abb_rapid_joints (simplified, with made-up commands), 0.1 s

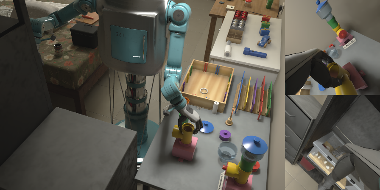R joints -21 53 31 130 53 -75 16, 359 -425 271, 0 0 -100, 100 0 0, 96, tips 15 -12 123, 21 106 124, 4 106 125. L joints 19 1 9 102 -39 -108 69, 411 394 161, -1 -3 -100, 7 -100 2, 49, tips 13 -13 124, 21 -76 125, 4 -78 125. Torso joints 394. Base. Camera 1320 453 1112, -73 -23 -64, -31 95 2
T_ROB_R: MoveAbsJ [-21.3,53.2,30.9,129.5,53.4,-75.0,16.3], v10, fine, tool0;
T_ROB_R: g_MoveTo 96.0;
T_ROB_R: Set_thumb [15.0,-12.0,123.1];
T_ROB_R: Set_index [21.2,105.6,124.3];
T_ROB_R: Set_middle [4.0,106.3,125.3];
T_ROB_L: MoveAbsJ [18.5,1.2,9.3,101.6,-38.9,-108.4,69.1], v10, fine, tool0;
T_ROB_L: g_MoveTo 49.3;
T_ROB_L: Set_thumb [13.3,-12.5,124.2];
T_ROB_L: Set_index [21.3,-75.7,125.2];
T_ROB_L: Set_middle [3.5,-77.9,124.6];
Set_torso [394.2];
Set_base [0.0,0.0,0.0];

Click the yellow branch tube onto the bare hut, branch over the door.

T_ROB_R: MoveAbsJ [-21.1,53.4,31.0,129.6,53.5,-75.3,16.5], v20, fine, tool0;
T_ROB_L: MoveAbsJ [18.3,1.1,8.9,101.6,-39.3,-109.0,68.8], v80, fine, tool0;
T_ROB_L: g_MoveTo 34.8;
T_ROB_L: Set_thumb [19.2,-58.9,109.4];
T_ROB_L: Set_index [20.1,-46.6,116.6];
T_ROB_L: Set_middle [4.5,-60.8,120.2];
Set_torso [393.1];
Set_base [0.0,-0.1,0.0];
